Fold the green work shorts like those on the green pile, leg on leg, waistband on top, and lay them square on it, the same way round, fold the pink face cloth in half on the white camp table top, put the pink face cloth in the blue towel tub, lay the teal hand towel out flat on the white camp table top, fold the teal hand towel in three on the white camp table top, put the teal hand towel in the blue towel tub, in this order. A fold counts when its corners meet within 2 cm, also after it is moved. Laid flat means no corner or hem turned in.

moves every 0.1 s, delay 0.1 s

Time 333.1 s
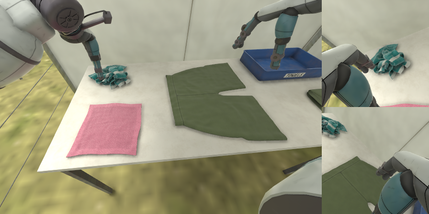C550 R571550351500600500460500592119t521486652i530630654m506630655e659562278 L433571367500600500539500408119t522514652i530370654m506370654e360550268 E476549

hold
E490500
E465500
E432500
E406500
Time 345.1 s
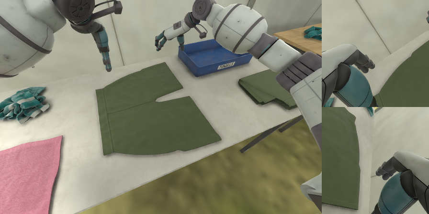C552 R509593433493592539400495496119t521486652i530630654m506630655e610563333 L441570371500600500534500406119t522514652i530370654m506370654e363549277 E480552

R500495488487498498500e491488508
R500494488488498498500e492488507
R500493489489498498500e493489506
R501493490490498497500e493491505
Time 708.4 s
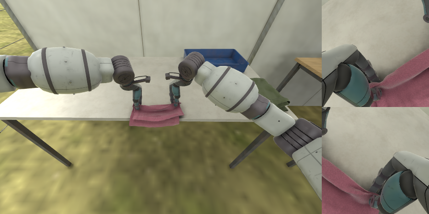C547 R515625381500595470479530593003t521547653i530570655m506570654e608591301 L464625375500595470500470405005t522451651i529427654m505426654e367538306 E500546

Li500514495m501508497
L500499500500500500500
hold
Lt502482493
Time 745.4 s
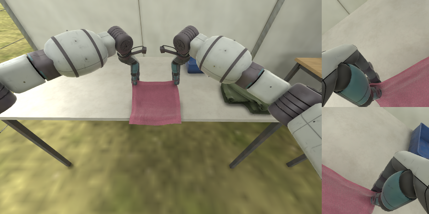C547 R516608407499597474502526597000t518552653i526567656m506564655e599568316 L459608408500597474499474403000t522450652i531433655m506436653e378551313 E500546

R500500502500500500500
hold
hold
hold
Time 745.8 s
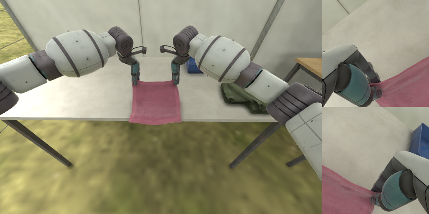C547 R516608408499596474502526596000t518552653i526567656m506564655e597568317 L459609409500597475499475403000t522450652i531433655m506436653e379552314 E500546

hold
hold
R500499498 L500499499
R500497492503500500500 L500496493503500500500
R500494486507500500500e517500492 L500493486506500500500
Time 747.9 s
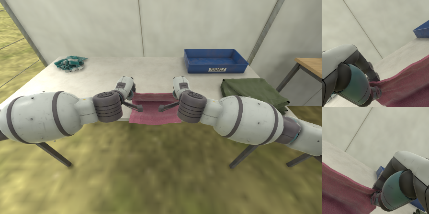C547 R516607377501583556502444583000t518551653i526566656m506563654e625584291 L459607378501583556499556417000t522450652i531432655m506436653e350566284 E500546

R500518483517500499500e503520482 L500519483517500500500e498522486
R500518484516500499500e501521483 L499517484516500500500
R499519484516500499500e500521483 L499518485515500500500
R500518485515500500500e499520484 L499519485515500500500
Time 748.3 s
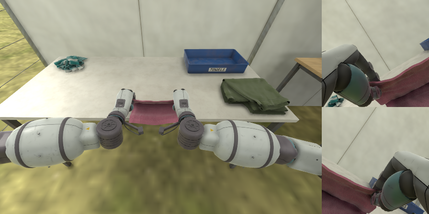C547 R515613370501567574501426567000t518551653i526566655m506563654e627593283 L459613371502567574499574433000t522450652i531432655m506436653e349575277 E500546

R500518486514500500500e498518486 L499518486515499500500
R500518487514500499500 L500518487514499501500
R500517488513501499500 L500517488512500501500
R500517488511501500500 L499517487511500500500
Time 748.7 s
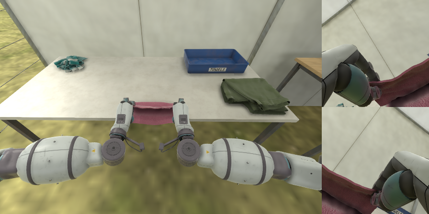C547 R515619363501548587501413548000t518550653i526566655m506563654e626602275 L459619364501549587499587451000t522450652i531432655m506436653e350586272 E500546

R499515487510500500500 L499515488510500500500
R500512489509500500500 L500513489509500500500
R500508494505500500500 L500508494
hold
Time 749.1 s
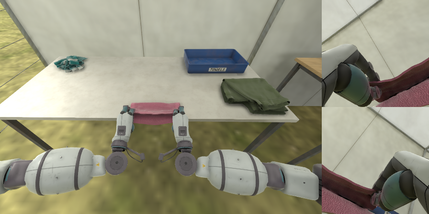C547 R515624359501538592501408538000t518550653i526566655m506563654e625606272 L459624360502539592500592461000t522450652i531432655m506436653e352591270 E500546

hold
hold
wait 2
R501501503497500500500e502495503 L500501503497500500500e500495504
R501501506493500500500e503493505 L499502506493500500500
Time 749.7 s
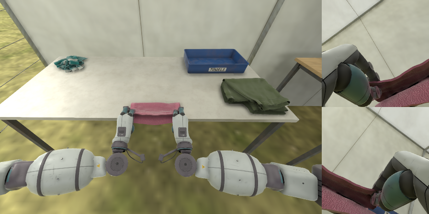C547 R515624359501538593501407538000t518550653i526566655m506563654e625607272 L459624360502538592500592462000t522450652i531432655m506436653e352592270 E500546

R501501508490500500500e503492505 L499501508490500500500
R501502509488500500500 L500502508489500500500
R501501509489500500500 L500501508490500501500
R501502507491500500500 L500502507491500501500
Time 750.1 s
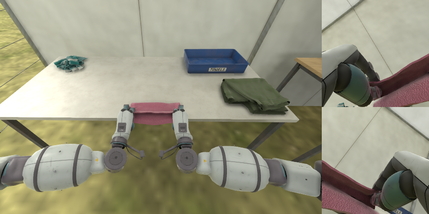C547 R516625362501550587501413550000t518550653i526566655m506563654e626604274 L458625363501550587500587450000t522450652i531432655m506436653e351588271 E500546

R501501504495500500500 L499501504494500500500
hold
hold
hold
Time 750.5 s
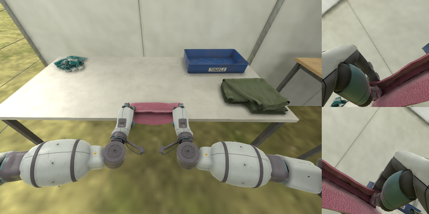C547 R516626364501557582501418557000t518551653i526566655m506563654e626603275 L458626365501557582499582443000t522450652i531432655m506436653e350586272 E500546

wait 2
R500501500 L500501501
L500502500
hold
R500501500
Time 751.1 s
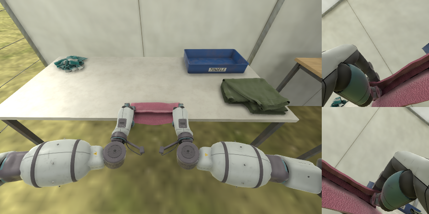C547 R516626364501557582501418557000t518551653i526566655m506563654e626603275 L458627365501557582499582443000t522450652i531432655m506436653e350586272 E500546

hold
R500501499 L500501499
R501501497 L500501498
R501501496 L499502497
R500501497 L499502496
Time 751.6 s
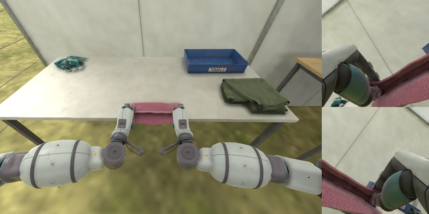C547 R516627363501557582501418557000t518551653i526566655m506563654e626603274 L458627364501557582499582443000t522450652i531432655m506436653e350587272 E500546

R500501497 L500501496
R500501497 L500500497
R500501496 L500501497
R500501496 L499502497
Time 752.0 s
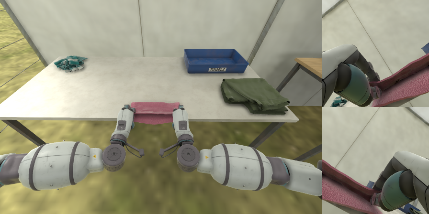C547 R516627361501557582501418557000t518551653i526566655m506563654e627603273 L458627362501557582499582443000t522450652i531432655m506436653e350587271 E500546

L499501498
L500500499
hold
hold
R500499502499500500500 L500498503
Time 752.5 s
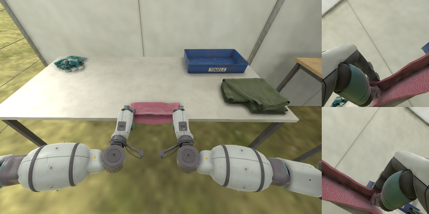C547 R516627361501557582501418557000t518551653i526566655m506563654e627604273 L458628362501557582499582443000t522450652i531432655m506436653e350587270 E500546

R499498505 L500497505
R499498507 L501498507
R499500508 L501501508
R500502507 L500502507
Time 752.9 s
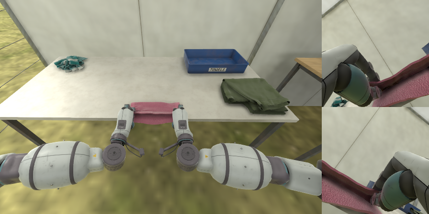C547 R515627363501557582501418557000t518551653i526566655m506563654e626603274 L458627364501557582499582443000t522450652i531432655m506436653e350587271 E500546

R500503506 L500503505
L500502503
hold
R501501500
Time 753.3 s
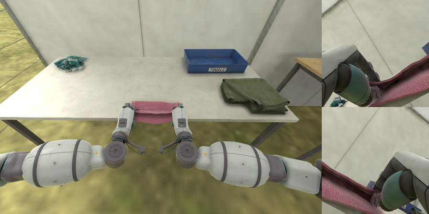C547 R515627365501557582501418557000t518551653i526566655m506563654e626604274 L459628366501557582499582443000t522450652i531432655m506436653e351588272 E500546

hold
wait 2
L500501500
R500501500 L500502500
R500502500 L500503500
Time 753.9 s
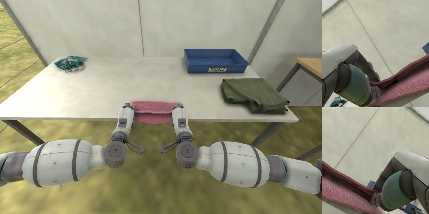C547 R515628365501557582501418557000t518551653i526566655m506563654e626604274 L459628366501557582499582443000t522450652i531432655m506436653e351588272 E500546

L500503500
L500503500
L500503500
hold
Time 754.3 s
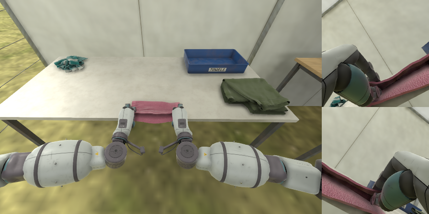C547 R515628365501557582501418557000t518551653i526566655m506563654e626604274 L459629366501557582499582443000t522449652i531432655m506436653e351588272 E500546

R500502501
hold
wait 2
R501501500
R501501498 L500502498
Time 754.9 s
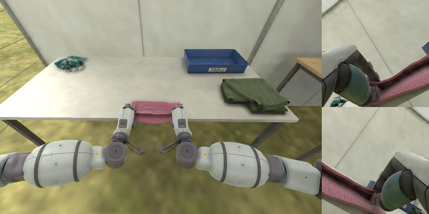C547 R515628365501557582501418557000t518551653i526566655m506563654e626604274 L459629366501557582499582443000t522449652i531432655m506435653e351588272 E500546

R500501496 L500502496
R500501496 L500502495
R500501496 L499502496
R500501496 L499502496
